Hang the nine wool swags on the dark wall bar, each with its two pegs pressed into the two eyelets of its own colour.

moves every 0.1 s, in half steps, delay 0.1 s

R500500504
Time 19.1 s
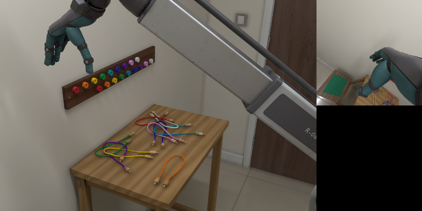C526 R450564428500600500409500540093t515490622i521603619m504605623r487605619l472601598e497529421

Rm500499500
Ri498500500m500485501r500493502l500498501
Ri496500500m500461494r500464501l501481507
Ri495500500m501443477r501442485l504457503
Rm502449466r503440464l509440482
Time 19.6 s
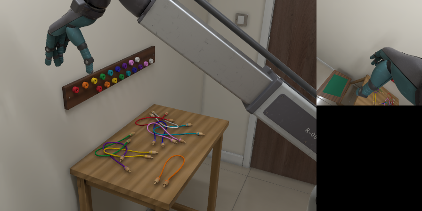C526 R450564428500600500409500540085t515490622i518603619m504577621r487582623l472590603e497529421

Rm502471471r504462462l509452467
Rm501489484r503484473
Rm501497493r501496488l502495487
Rr500499495l501499498
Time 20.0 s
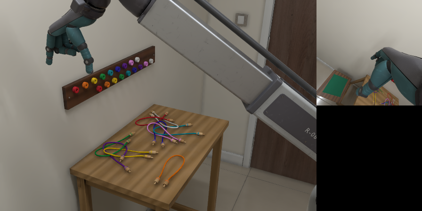C526 R450564428500600500409500540065t515490622i516603619m506537588r491532581l481533574e497529421

R499494503l501499498
R499482503r500499498e501480497
R502464504l501499498e500464500
R502450504r500500498l501500498e500452500
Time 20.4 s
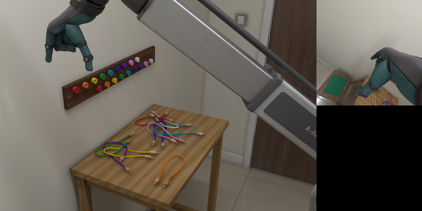C526 R450561428500600500409500540065t515490622i516603619m507536587r491531579l481532572e497528421

R500444504l501500499e499446498
R499448503e498450501
R499462503e499462498
R499464503e500464500
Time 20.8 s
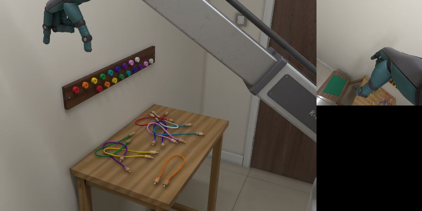C526 R450550428500600500409500540065t515490622i516603619m507536587r491531578l481532571e497517421

R500462504e500462500
R500468504e502466499
hold
hold
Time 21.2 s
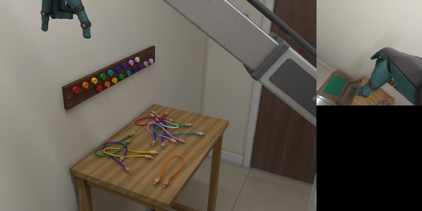C526 R450543428500600500409500540065t515490622i516603619m507536587r491531578l481532571e497510421

hold
hold
hold
R500498504
B503494500
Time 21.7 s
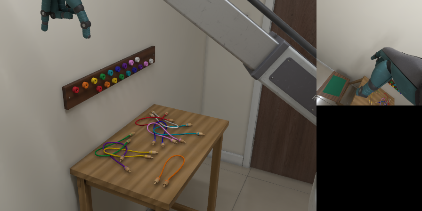C526 R450544428500600500409500540065t515490622i516603619m507536587r491531578l481532571e497509421

B509481500
B515467500
B520456500
B524449500
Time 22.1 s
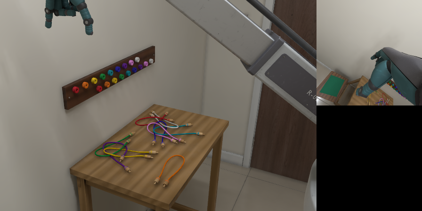C526 R450544439500600500409500540065t515490622i516603619m507536586r491531578l481532571e497509429

B526447500
B524449500
B521456500
B516466500
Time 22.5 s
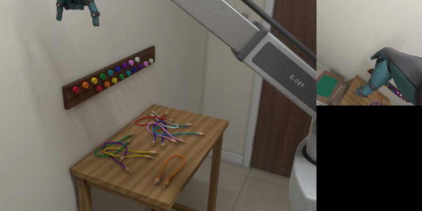C526 R449544463500600500409500541065t515490622i516603619m507536586r491531578l481532571e496509453

B510479500
hold
hold
hold
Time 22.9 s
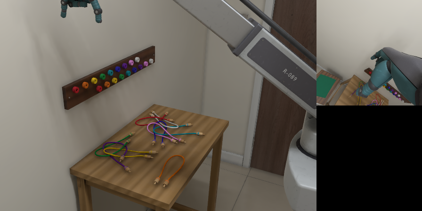C526 R449544471500600500409500540065t515490622i516603619m507536586r491531578l481532571e496509463

hold
hold
hold
hold
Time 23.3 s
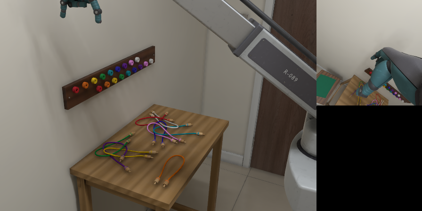C526 R449544471500600500409500540065t515490622i516603619m507536586r491531578l481532571e496509463

hold
R508516523t500503500i500498501
R516532545502500499500t500507500i499495502
R524550568t500509500i499492502
R529562579501500497500t500510500i499490503
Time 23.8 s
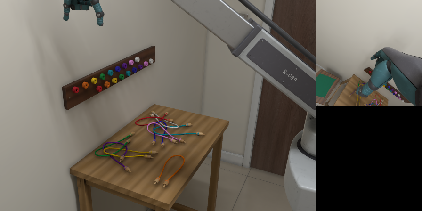C526 R451547475500600501409500540060t515493622i516601619m507536586r491531578l481532571e498512467

R533570588503498497500t500509498i500490499
R535572592505498498500t500511490i500491495
R535574592505500498500t500511487i500492489
R537574593505500496500t501509488i501491486
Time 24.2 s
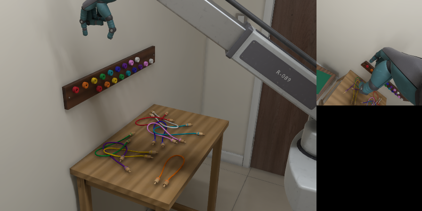C526 R457561492501600503408500539041t515506619i515588620m507536586r491531578l481532571e504525480

R535574594505500496500t501509492i501491489
R535572594505498498500t501509495i502490494
R535574594505498498500t501510496i501490498
R535574594505500496500t500505498i500496498l501500500
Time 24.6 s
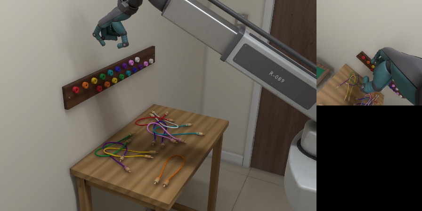C526 R465577511504600506408501539023t516519606i516577606m507536586r491531578l481532571e511539495

R535574592506500495500t502516494i503485493m500499497r500499497l501500497
R535574592507498497500t500501500i500498500m500500501r500499500l501500500
R536576591507498497500t500502499i500497500m500500501
R536574591506500495500t500495502i499505503r500500501
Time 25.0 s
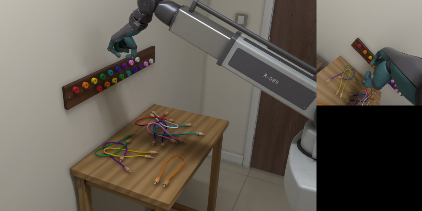C526 R472592530506599510408502538004t518531602i518564602m507536585r491531577l482532569e517553510

R535574592506500495500
R535576592505500498500t500498501
R534576590505498498500
R534576590507498497500
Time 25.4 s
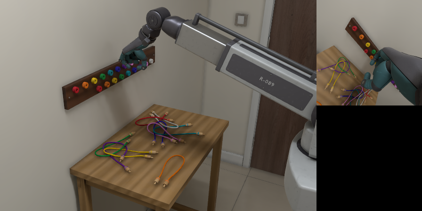C526 R480608549509599514407503538011t518527604i518569605m507536587r491531578l482532570e523566524

R534574590506500495500
R536576591506500495500
R536576589507498497500
R534576590507498497500
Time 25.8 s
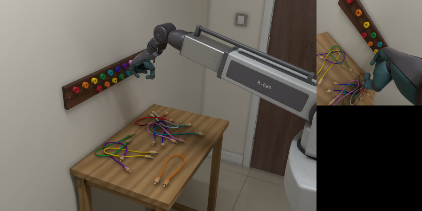C526 R487624568512598518407504537011t517526604i518569605m507536587r491531578l482532570e528579538

R533576588507498497500
R533576588506500495500
R535576587506500495500
R534576590507498497500
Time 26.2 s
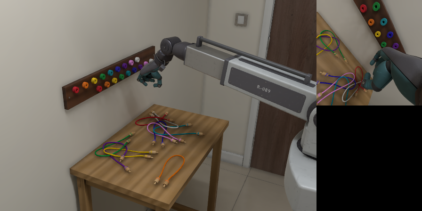C526 R494640587514597522407505536011t517526604i518569605m507536587r491531578l482532570e533593553

R533578588505498498500
R533578588505500498500
R534578586505500498500
R534578586507498497500
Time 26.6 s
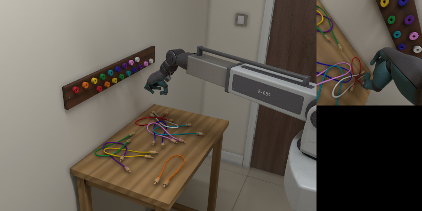C526 R502657606516595526407506536011t517526604i518569605m507536587r491531578l482532570e538607568

R534578586
R532578586505500498500
R530578583505500498500
R531578578505500498500
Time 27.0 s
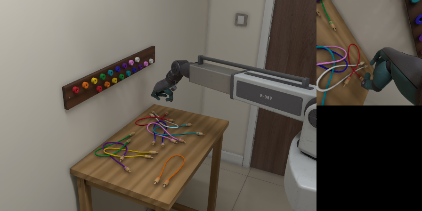C526 R509673625517594529407506535011t517526604i518569605m507536587r491531578l482532570e542622583

R527570569504500498500
R522564558504498498500
R516556545
R512546532502500499500
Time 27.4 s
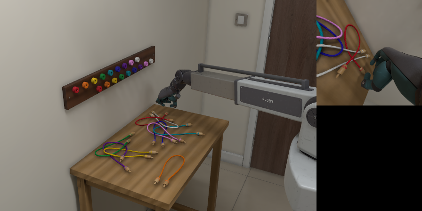C526 R515688640518593532406507535011t517526604i518569605m507536587r491531578l482532570e546635596

R507526516
R502508505
hold
hold
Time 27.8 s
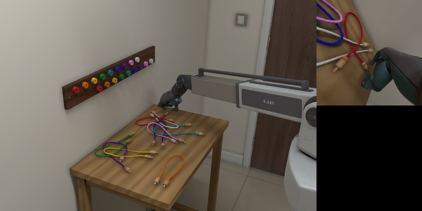C526 R517695644519593533406507535011t517526604i518569605m507536587r491531578l482532570e547641600

R497500499
hold
R497500499
R497500499
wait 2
R488506499509490496500t500502500i500499500
R479512498521480493500t500503499i500498499r500500499
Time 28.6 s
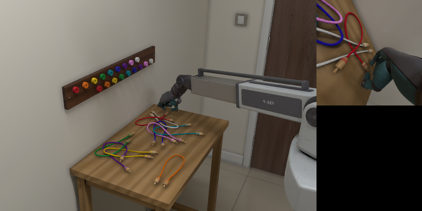C526 R516695644519592533406507534011t517526604i518569605m507536587r491531578l482532570e547641600

R479520498525476493500t501507498i501493498m500499497r500499497l501500498
R488526499524478494500t500501500i500499500m499500500r500500499l500501500
R493526499515486495500t501505498i501495498m500500498r500500498l501500499
R496520500t500498501i500500501m500501502r500501501l500501502
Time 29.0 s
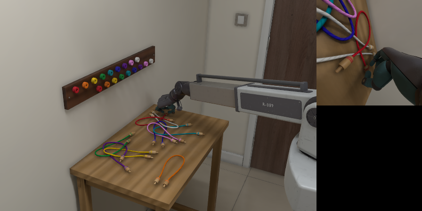C526 R513699644517584551402507520005t518531603i518565604m506536585r491531577l482532569e545647596

R497514499t500501501i500496501
R500508500t499502502i500497501
R500504500i501496500
Rt500504500i501495499
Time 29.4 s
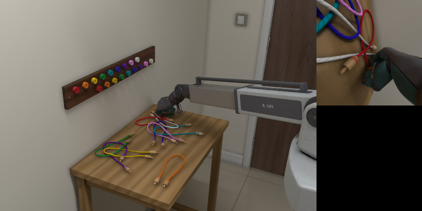C526 R512701644516584552402507519002t517532604i518562605m506536587r491532578l481533570e545650595

R500504500t501502498i501497498m500500499l501500500
Rt501508495i501492496m500499496r500499496l501499497
Rt502513492i502488493m500498496l502499496
Rt502514492i502488493m500498496r500499496
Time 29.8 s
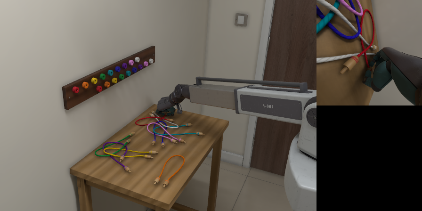C526 R512702644516584552402507519000t517534604i519559603m507536584r492531577l482532569e545650595

Rt502515492i502487493m500498496r500499496l502500496
Rm500498496r500499496l501499496
Rt502512494i501491496m500499497l501500498
R500500500t501503498i497497498m500501501r500500501l500500501
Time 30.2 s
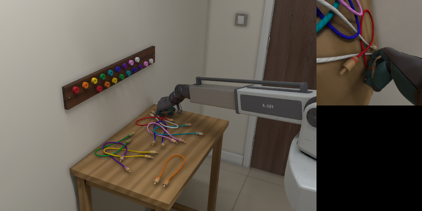C526 R513701645516584552402507519000t516535604i523558603m507533580r492530572l483531564e545650596

R498494501t501499500i497501500m500501503r500501503l500500502
R498492501t501498499m500501503r500501502l500500502
R500492500t500498499i500500499l500500502
R504480500494500501500t500498499
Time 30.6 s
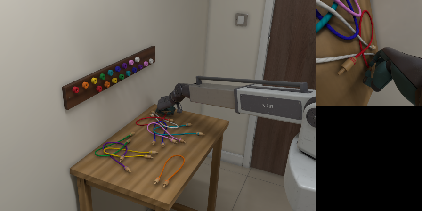C526 R512700644516584552402507519000t517533605i519561604m507534582r492531575l483531565e545649595

R509468500488502503500t500496501i499502500
R515464500478504505500t499493500i498508501m500501501r500500501l500501502
R520470500470504507500t500494500m500501503r500500502
R514482502477502503500t500497499i499506501m500501503l500501502
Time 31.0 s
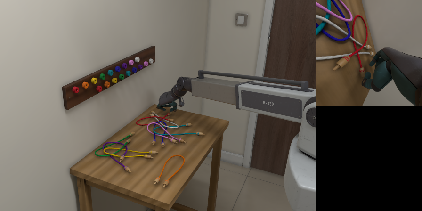C526 R515694644515590542402507520008t517527605i518565604m507535583r492531575l482531567e547643598

Ri500502501m500501503r500500502l500501502
Ri500501501l500501502
hold
R500500500502504499500t500502500i500499500l500500502
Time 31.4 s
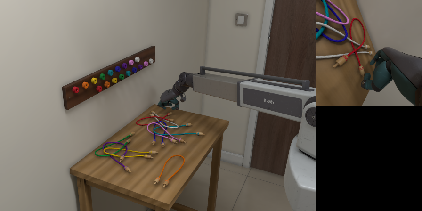C526 R516693644514592536402507520012t517526604i518569605m507536586r492531578l482532569e549639603

R500496500515520495500i500498500
R500492500531536491500t501507498i501493497m500499498r500500497l500499499
R497490499537544486500t500501500i500499500m500500501r499500500l500500501
R496490500540544482500t501505499i501495498m500500499r500500498l500500499
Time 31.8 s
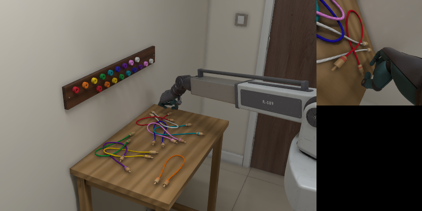C526 R517692645525586544408508538005t518530603i518565604m507535585r492531577l482532569e546640596

R494492501539544478500t500498501i499503501m499501501r500500501l500501501
R495498502535542476500
R496526502523528483500m500501501
R498554501i500501501
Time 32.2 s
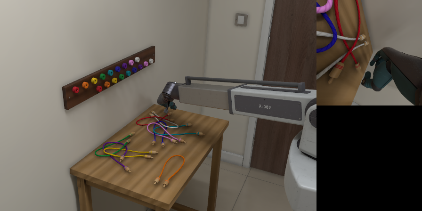C526 R517691645551569551425507565008t518529604i518567604m506536586r492531578l482533570e532645585

R500554500
R498532501
R497514499
hold
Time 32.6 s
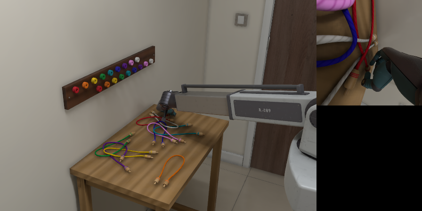C526 R517700645553567552426507567009t518528604i518567605m507537586r492531578l482533570e528656584

R500500500
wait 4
R501498502
hold
hold
